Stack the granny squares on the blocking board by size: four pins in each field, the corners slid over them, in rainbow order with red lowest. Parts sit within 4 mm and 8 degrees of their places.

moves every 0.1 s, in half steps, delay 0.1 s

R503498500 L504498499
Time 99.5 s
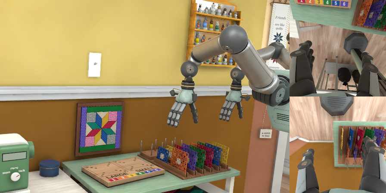C508 R624586725501600500424501435126t500425645i523574647m500574647r477574647e685491762 L548580638500600499576500564126t500576645i523426647m500426647r477426647e577487573

Ri500503499r500503499
Ri500511495r500511495
Ri500517491r500517491
Ri500519489r500519489
Ri500514491r500514491
Ri500512491r500512491
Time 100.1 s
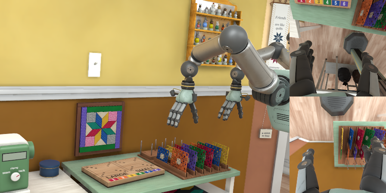C508 R624586725501600500424501435126t500425645i523593637m500574647r477593637e685491762 L549580638501600499576500564126t500576645i523426647m500426647r477426647e577487573

Ri500509493r500509493
hold
Ri500504497r500504497
R504494499 L503492500
R504480499e499482498 L503478500e498482504
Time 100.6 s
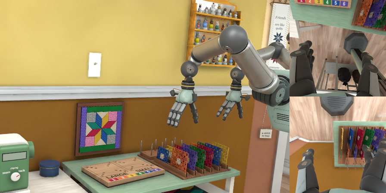C508 R624585725501600500424501435126t500424645i523602629m500574647r477602629e685491762 L549579638501600499576500564126t500576645i523426647m500426647r477426647e577487573

R503462500e499466498 L503462500e497464503
R503452500e499458498 L503452497e500456503
R504454499e499460498 L504452499e500458503
R504456499e499460498 L503454500e498458504
R503460500e497462500 L503460500e497460503
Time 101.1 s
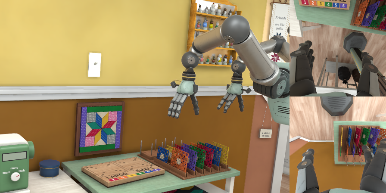C508 R624574725501600500424501435126t500424645i523603629m500574647r477603629e686480762 L549568638500600499576500565126t500576645i523426647m500426647r477426647e578476573

R503468500e496466501 L503468500e494464502
R502482499e494478502 L503482500e491476502
R503496497
hold
hold
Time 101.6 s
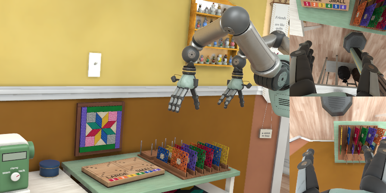C508 R624570725501600500424501435126t500424645i523603629m500574647r477603629e685475762 L548564638501600499576500564126t500576645i523426647m500426647r477426647e577471573

hold
hold
B501503502
R503498500 B504510506
B507518511
B510526515
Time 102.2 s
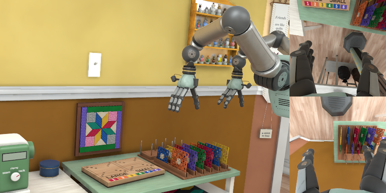C508 R622569723500600500424500434126t500424645i523603629m500574647r477603629e679475761 L547563636500600499576501565126t500576645i523426647m500426647r477426647e574471570

R493500495 B513533520
B516540525
B517545528
B519550530
B520555533
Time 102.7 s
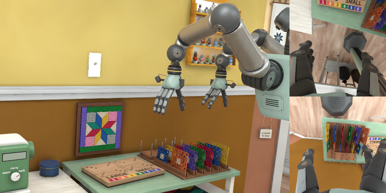C508 R589570707501600500431500427126t500424645i523603629m500574647r477603629e645475751 L523564612501600499569500573126t500576645i523426647m500426647r477426647e559471551

B521559536
B522562538
B523563539
B523562538
B523562538
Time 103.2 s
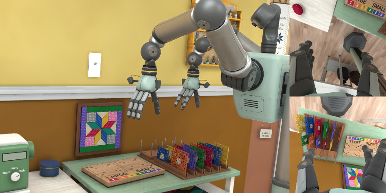C508 R552570681501600500441501419126t500424645i523603629m500574647r477603629e597475730 L499564579501600499559500581126t500576645i523426647m500426647r477426647e541471520

B522561537
B521557534
B520553532
B518548529
B516541526
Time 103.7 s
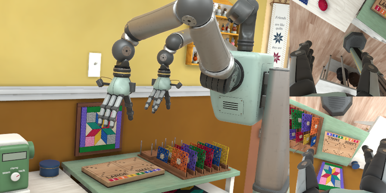C508 R517570650501600500453501412126t500424645i523603629m500574647r477603629e557475706 L478564542501600500547500588126t500576645i523426647m500426647r477426647e528471489

B514535522
B511529518
B508522513
B505514509
hold
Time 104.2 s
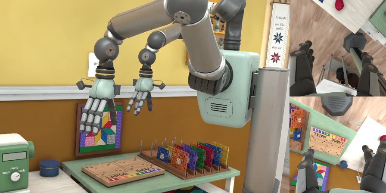C508 R500570632501600500459501409126t500424645i523603629m500574647r477603629e539475693 L469564522501600500541500591126t500576645i523426647m500426647r477426647e524471475

hold
hold
hold
L500500497
hold
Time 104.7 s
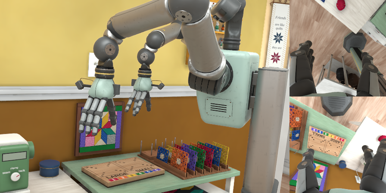C508 R501570633501600500459500409126t500424645i523603629m500574647r477603629e539475692 L470563522501600499541500591126t500576645i523426647m500426647r477426647e524471475

hold
hold
hold
R508502509500496500500t500501500m500499500
R511506517500490500500t500505500m500495500
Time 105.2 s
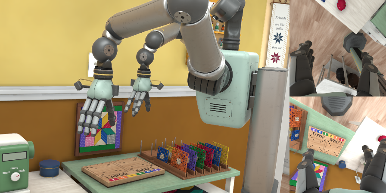C508 R500570632501600500460501408126t500424645i523603629m500574647r477603629e539475692 L469564521501600499541500591126t500576645i523426647m500426647r477426647e524471475

R515510531502482499500t500508500m500492500
R522516546500474497500t500510500m500490500
R528520557500468497500t500510500m500490500
R532522562503466497500t500509500m500489500 L504498502
R533524566503464497500t500508499m500489499e530504535
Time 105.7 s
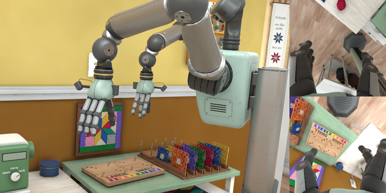C508 R505574643503600501481502402108t500436646i523603629m500561647r477603629e544477701 L469564521501600500541500591126t500576645i523426647m500426647r477426647e524471475

R533522566502462496500t500506499m500489499
R530522563502462496500t500506500m500489500
R530524563503464497500t500507500m500489500
R529524564503464497500t500508500m500489500
R530522566503464497500t500509500m500488500e536508532
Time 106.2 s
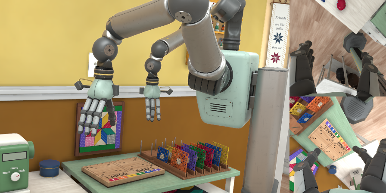C508 R514581663505600505520504402079t500446645i523603629m500543646r477603629e554480712 L469564521501600500541500591126t500576645i523426647m500426647r477426647e524471474

R530522566502464496500t500509500m500488500e538508531
R530524569502462496500t500509500m500488500e538512531
R530524569503462497500t500509500m500488500e538514531
R528524567503462497500t500509500m500488500e540516530
R528524567503462497500t500509500m500488500e541518529
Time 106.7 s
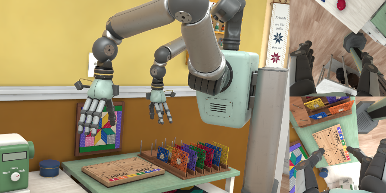C508 R520587679505600508550504414054t500457645i523603629m500528647r477603629e566483720 L469564521501600500541500591126t500576645i523426647m500426647r477426647e524471474

R528524567503464497500t500510500m500495500e543518527
R528522567502464496500t500511500m500495500e541518526
R528522567502462496500t500512500e543518524
R532524564503462497500t500513499e547518524
R533524563503464497500t500504499
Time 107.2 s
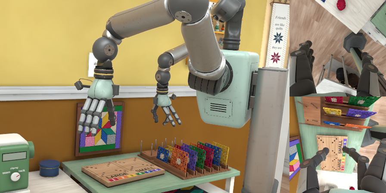C508 R527594698505599511577503437031t500470645i523603629m500519647r477603629e578489728 L469564521501600499541500591126t500576645i523426647m500426647r477426647e524471474

R536524564503462497500t500506498i500498502m500490497r500498502
R536522561503464497500t500502500i500500499m500500501r500500499
R538524559503464497500t500504500m500501500e558540520
R538524559502462496500t500503501e562548519
R541524560502462496500t500500501i500502498m500501500r500502498e564554515
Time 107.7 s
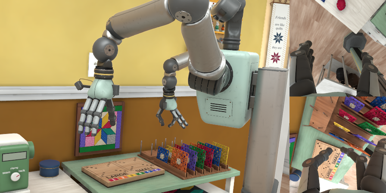C508 R537601715503599515595502467022t500477645i523600632m500516646r477600632e595499733 L469564521501600500541500591126t500576645i523426647m500426647r477426647e524471474

R539522558503462497500t500504499i500502498m500492497r500502499e568552512
R539524558503462497500t500501500i500504497m500501500r500504497e570554507
R539524558503464497500t500502500i500502498e562548501
R536524561503464497500i500504496e560546498
R535522562503462497500t500501500i500502498e556542493
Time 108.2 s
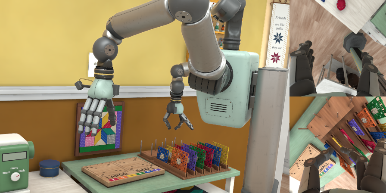C508 R546608731500599517600499502020t500479645i523600631m500516646r477602630e614513735 L470563521501600499541500591126t500576645i523426647m500426647r477426647e523471474

R537524562502462496500e555534492
R533522560503462497500r500502498e549530491
R535522562503462497500
R533522560503462497500
R532524562503462497500
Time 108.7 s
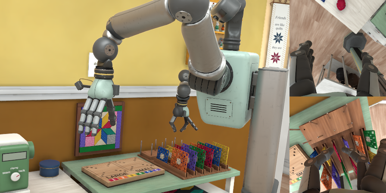C508 R555614749497598518593496537021t500480645i523602629m500518646r477601631e628521731 L470563521501600499541500591126t500576645i523426647m500426647r477426647e524471475

R532522562502462496500
R532522562502462496500
R529524559503464497500
R522528544503468497500
R516530526503472497500
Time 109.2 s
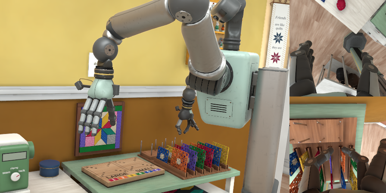C508 R563621766494598518575492566021t500480645i523602629m500518646r477601631e632524730 L470563521501600499541500591126t500576645i523426647m500426647r477426647e524471475

R509524511503480500500
R503516500503490500500
R500506497500496500500
hold
hold
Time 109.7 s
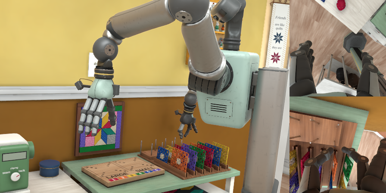C508 R564627768493598518565491575021t500480645i523602629m500518646r477601631e632524730 L470563521501600499541500591126t500576645i523426647m500426647r477426647e524471475

R502498499
hold
hold
R502498496
R502496496
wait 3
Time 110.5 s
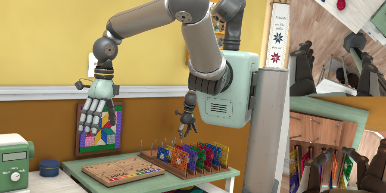C508 R564626768493598518565491575021t500480645i523602629m500518646r477601631e632524730 L470563521501600499541500591126t500576645i523426647m500426647r477426647e524471475

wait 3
R499506498t500503500m500497500r500502498
R496516498t500502499i500499501m500497499r500501499
R493528498502500499500t500506498i500495504m500492497r500499501
R493534498t500502500i500501500m500499500r500502498
R496528498t500503501m500498502
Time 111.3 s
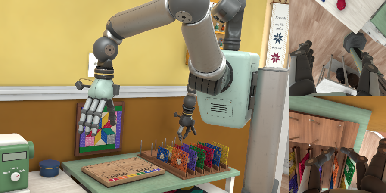C508 R563633768493598518565491575012t500484644i523600631m500513645r477600632e627523732 L470563521501600499541500591126t500576645i523426647m500426647r477426647e524471475

R502518499t500502501m500499502
R503508497t500503501m500497501
Rt500505500m500495500
Rt500505500m500495500
Rt500505500m500495500
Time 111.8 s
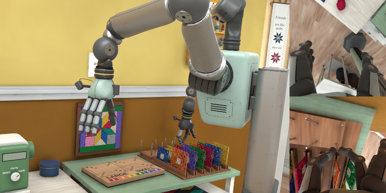C508 R563635768493598518565491575005t500488645i523603629m500510647r477600632e626523732 L470563521501600499541500591126t500576645i523426647m500426647r477426647e524471475

Rt500501500m500499500
Rt500503498i500499501m500494497r500502498
R502496499t500506497i500495504m500489495r500499501
R502488499t500508496i500494505m500487493r500495504
R502474499i500494505m500488495r500493505
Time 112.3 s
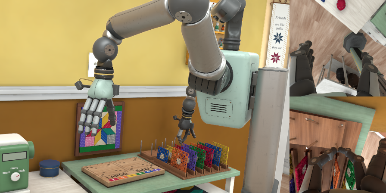C508 R563633768493598518565491575002t500489645i523598633m500508646r477597634e627523732 L470563521501600499541500591126t500576645i523426647m500426647r477426647e524471475

R503452497500498500500i500494505m500488495r500493505
R503430497500496500500i500494505r500493505
R500412497500494500500i500493505r500493504
R499400496500490500500i500493504r500493504
R494406489500488500500i500493504r500495503
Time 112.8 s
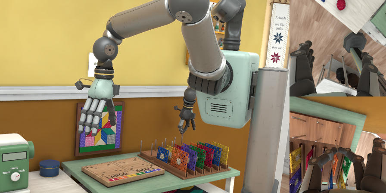C508 R563614768492598518562491578002t500489644i523590639m500508646r477587641e635524729 L470563521501600499541500591126t500576645i523426647m500426647r477426647e524471475

R486420480499488498500i500493504r500494503
R469446461499488498500i500493504
R452470444500488500500i500493504
R441492430500488500500r500496502
R434506422500488500500
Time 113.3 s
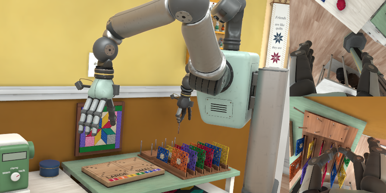C508 R551602754490598517551490585002t500489644i523580644m500508646r477580644e631521730 L470563521501600499541500591126t500576645i523426647m500426647r477426647e524471475

R431512417500488500500
R431514417500488500500
R433512420500488500500
R432512419498488501500
R433512418498488501500
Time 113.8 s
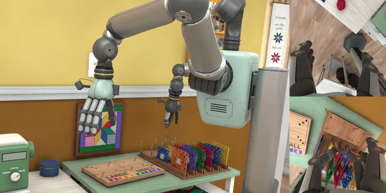C508 R533606733488598516542490590002t500489644i523579645m500508646r477578645e611516735 L469563521501600499541500591126t500576645i523426647m500426647r477426647e524471475

R433510420500488500500e403480504
R433510420500488500500
R432510419498488501500
R435514419500488500500
R432512419500488500500
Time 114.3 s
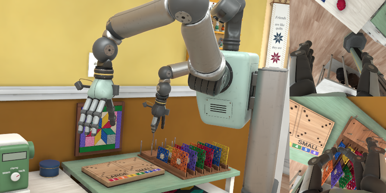C508 R515610711487598515531490594002t500489644i523579645m500508646r477578645e584513734 L469564521501600499541500591126t500576645i523426647m500426647r477426647e524471475

R432512419498488501500e398498472
R432512419500488503500e400500465
R432512419501488502500e403500460
R433512420500488500500
R433512420500488500500
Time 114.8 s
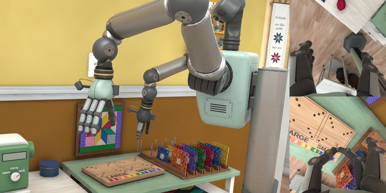C508 R493614686485598513519490598002t500489644i523579645m500508646r477578645e556513724 L469564521501600499541500591126t500576645i523426647m500426647r477426647e524471475

R433510420498488501500
R434512422498488501500
R433512420501488502500
R436512421501488502500
R434510422498488501500
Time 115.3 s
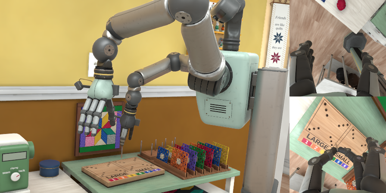C508 R476618666484598511509490599002t500489644i523579645m500508646r477578645e535517707 L469564521501600499541500591126t500576645i523426647m500426647r477426647e524471475

R437512425498490501500
R446516436501490502500
R462528453501490502500
R477538472498492501500
R491532489498494501500
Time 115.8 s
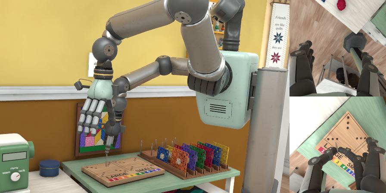C508 R463625650483598509500490600001t500489644i523579645m500508646r477578645e523523690 L469564520501600500541500591126t500576645i523426647m500426647r477426647e524471475

R499522498
R503510500501498502500
hold
hold
hold
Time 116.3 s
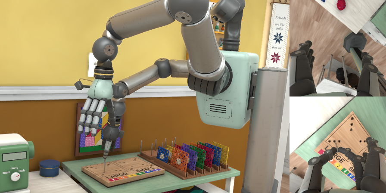C508 R462628650482598510498490599001t500489644i523579645m500508646r477578645e523524689 L469564521501600499541500591126t500576645i523426647m500426647r477426647e524471475

hold
hold
R504498505
R504498505
hold
R504498502
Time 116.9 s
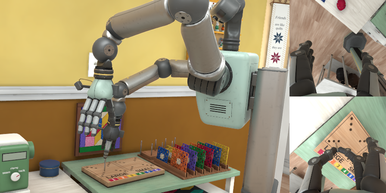C508 R463628650482598510498490599001t500489644i523579645m500508646r477578645e523524690 L469564521501600499541500591126t500576645i523426647m500426647r477426647e524471475

hold
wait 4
R503498495
R502498490499500498500
R504498492
R503498497
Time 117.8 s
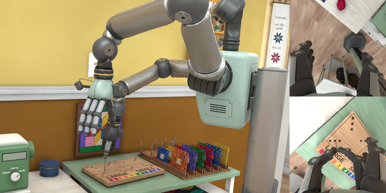C508 R463628649483598509498490600001t500489644i523579645m500508646r477578645e523524689 L469564521501600499541500591126t500576645i523426647m500426647r477426647e524471475

hold
hold
hold
R497504500
R493510498
R496512498
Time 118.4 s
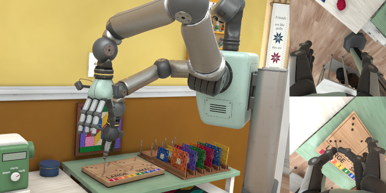C508 R461629649483598509498490600001t500489644i523579645m500508646r477578645e522525688 L469564521501600499541500591126t500576645i523426647m500426647r477426647e524471475

R497512500
R500508500
R503502500
R503500500
hold
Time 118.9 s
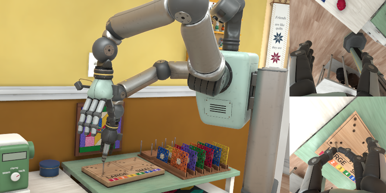C508 R461631648483598509498490600001t500489644i523579645m500508646r477578645e522527687 L469564521501600499541500591126t500576645i523426647m500426647r477426647e524471475

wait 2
R503502500
R504504502t500506498i500499500m500491496
R504504502500500503500t500502499i500499500m500497499
R504502502499500506500t500499500i500501500m500501500
R504502502500500503500i500501500
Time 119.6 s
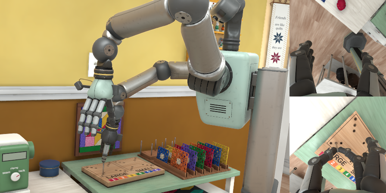C508 R461632648482598509498491600002t500489644i523578645m500509647r477578645e522527688 L469564521501600499541500591126t500576645i523426647m500426647r477426647e524471475

R501500502499500496500t500499500m500501500
R501494502495500497500t500498500
R501488502489498499500t500496500m500503500
R504480505482496499500t500495500m500504500
R505472509473496499500t500497500i500504498m500504500r500504498
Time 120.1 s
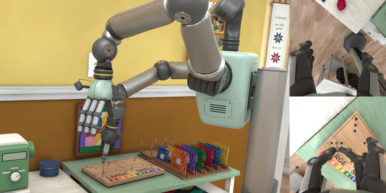C508 R461631648483599503497497600008t500486645i523580645m500511647r477578645e524527692 L469564521501600500541500591126t500576645i523426647m500426647r477426647e524471475

R505472516468494498500i500512493r500514492
R505478519466494499500i500517489r500515491
R505486516472496500500i500516489m500501500r500515491
R504490512480496501500i500511492r500513491
R503492507i500508494r500509493
